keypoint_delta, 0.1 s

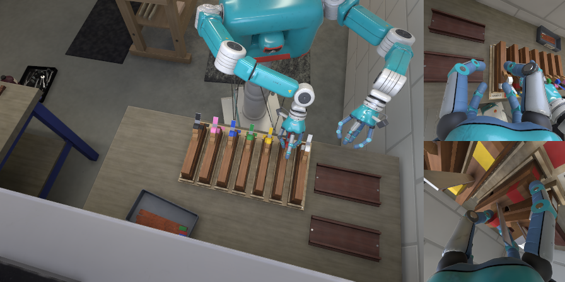R 227 997 441, -18 82 -55, 96 4 -26, 6, tips 0 -11 123, 76 0 121, 0 9 122, -75 0 122. L 406 877 403, -42 70 -57, -60 -69 -41, 46, tips 0 30 123, 29 0 124, 0 -29 123, -29 0 123. Base. Camera 1126, -6 90 43, 100 7 0

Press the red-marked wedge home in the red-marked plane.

R500500500495499501504500499t500498499i500500500m500503499r500500500 L519485516486485491514517510t500512500i513500500m500488500r487500500
